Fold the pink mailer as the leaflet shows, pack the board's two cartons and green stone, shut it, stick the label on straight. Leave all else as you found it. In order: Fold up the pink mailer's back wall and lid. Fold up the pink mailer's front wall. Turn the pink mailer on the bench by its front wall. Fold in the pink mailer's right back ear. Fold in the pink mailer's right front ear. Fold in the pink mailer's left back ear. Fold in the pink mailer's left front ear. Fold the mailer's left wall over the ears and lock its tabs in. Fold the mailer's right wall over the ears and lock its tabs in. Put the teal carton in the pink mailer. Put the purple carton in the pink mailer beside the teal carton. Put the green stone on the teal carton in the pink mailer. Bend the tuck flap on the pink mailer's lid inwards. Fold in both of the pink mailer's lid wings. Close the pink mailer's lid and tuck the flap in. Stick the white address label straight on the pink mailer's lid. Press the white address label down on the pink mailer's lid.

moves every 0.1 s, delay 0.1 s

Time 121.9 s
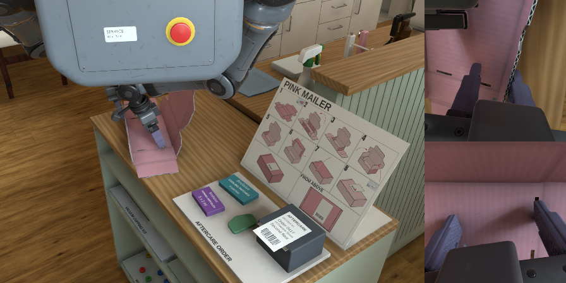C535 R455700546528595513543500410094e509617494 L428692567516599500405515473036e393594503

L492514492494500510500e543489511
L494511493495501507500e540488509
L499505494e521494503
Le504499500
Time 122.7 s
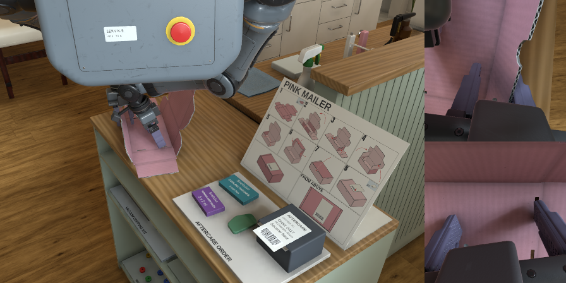C535 R455700546528595513543500410094e509616494 L425697564504600492404501473036e412588508

hold
hold
hold
hold
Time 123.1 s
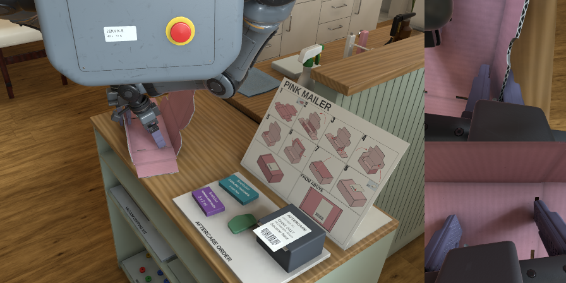C535 R455700546528595513543500410094e509616494 L426697564504600492404502473010e411588508

hold
hold
R501500497500500500500
R501485498500501500500
R504479501500496500500 L499501496500494500500
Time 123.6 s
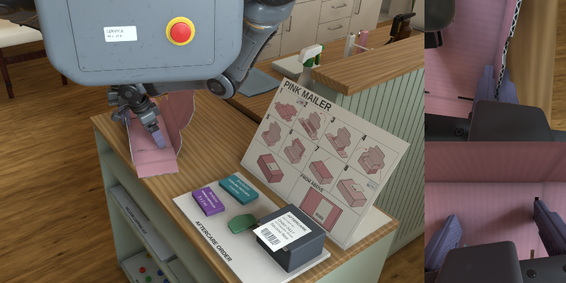C535 R455700546528595513543500410094e510617493 L426697564504600492404502474008e411588508

R510488505501488500500 L502501491500487500500
R513498505501484499500 L504501486500483500500
R513501504500483499500 L506501484499482500500
R513500506500483499500 L506501485499481500500
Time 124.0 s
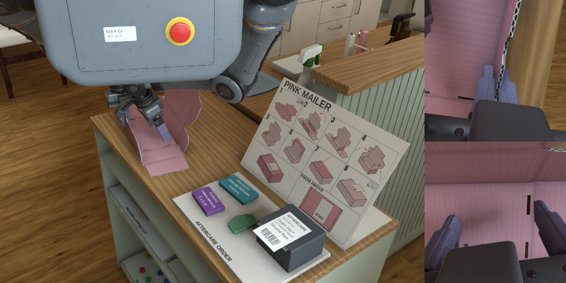C535 R458694547526595518555500417094e516619492 L426697561505600493409502458008e400594504

R513500506500482499500 L506501486499481500500
R511500506501483499500e518497509 L507501486499482500500
R511501506501484500500e518496510 L508501486500481500500
R511500507500484500500 L508501485500481500500
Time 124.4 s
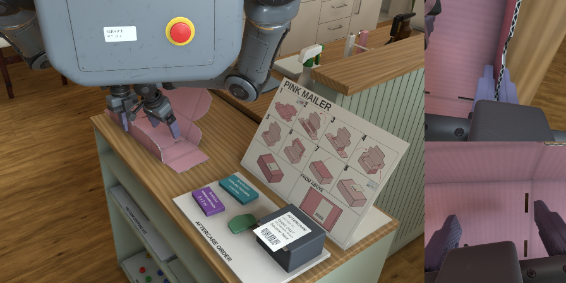C535 R464694549522594525576500434094e525619495 L429697555507600494425502434008e393600497

R510500506500483499500 L509501485499482500500
R509501507501483499500 L510501486499482500500
R509500508501484500500 L512501486500481500500
R509500507500484500500 L513501486500481500500
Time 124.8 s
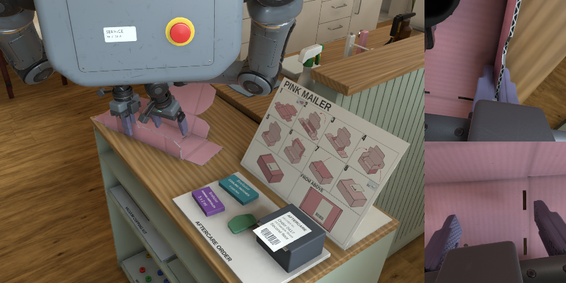C535 R468694552515594531590500456094e533616499 L433697548508600497446502416008e389606490

R508501507500483500500 L513501487499482500500
R507500508501483500500 L514500488499482500500
R507500508501484500500e517486514 L516500488500482500500
R506501507501484500500 L516501488500482500500
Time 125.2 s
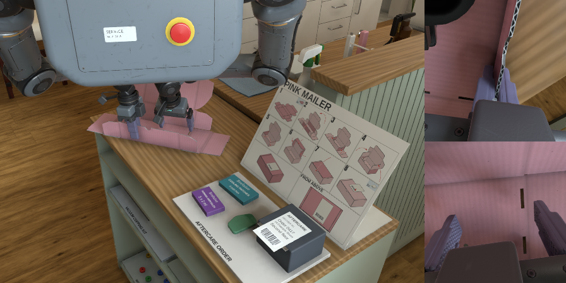C535 R472694556507593535598500481094e541612503 L439697543508600499473501404008e390612484

R506500508501484500500 L516501490500482500500
R506500508500484500500 L517500490500482500500
R506500507501483500500 L517500489499482499500
R504500505501488500500 L512501492499487499500
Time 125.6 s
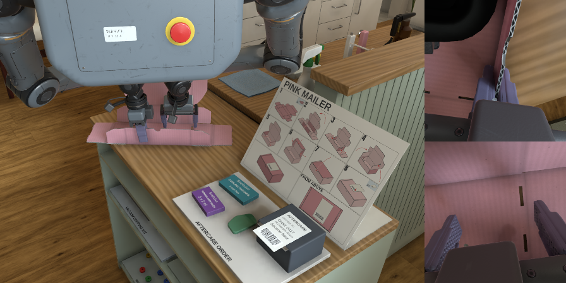C535 R475694559498593537600500505094e548606508 L446697538508600502501502400008e393616478

R501500502500495500500 L505501497500494500500
R499500500
hold
hold
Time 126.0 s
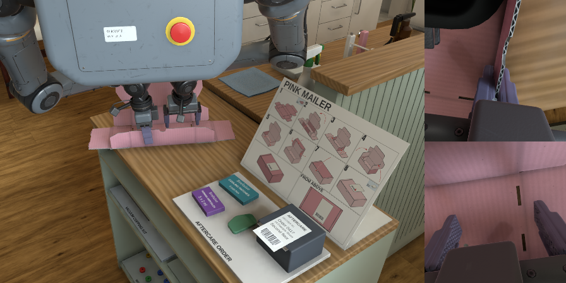C535 R476694560494593537599500517094e551604510 L449697536508600503513502401008e395618476

L500500500
R505500501501501500460
R525498504505502501460 L499502500
R545497508508503502460e542486495 L499504499
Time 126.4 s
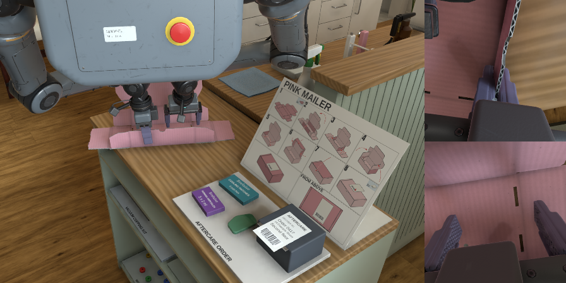C535 R477694561494592539599500516094e551604510 L449697536508600503513502401008e395618476

R554501514507503501500e541482496 L499505498
R549504521506502501500e531484496 L499507498
R542506528504501501460 L498508498
R534508535503500500460 L497510497499501500500
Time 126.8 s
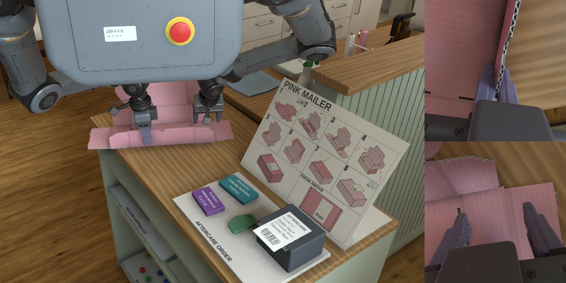C535 R499694568494588548599500512062e568598507 L449697536508600503513502401007e394618476

R517510544503500500460 L496512497
R499510544502500500460 L496513496
R489506527501500500500e476503512
R487503508e486501507
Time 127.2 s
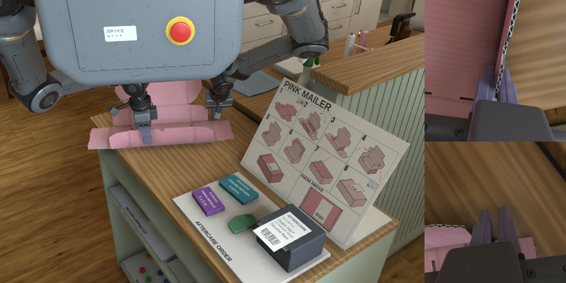C535 R505698587494586551599500512004e564597510 L449697537508600503512502401008e394617476

R489501498
R490499495
R494496491
R497494487
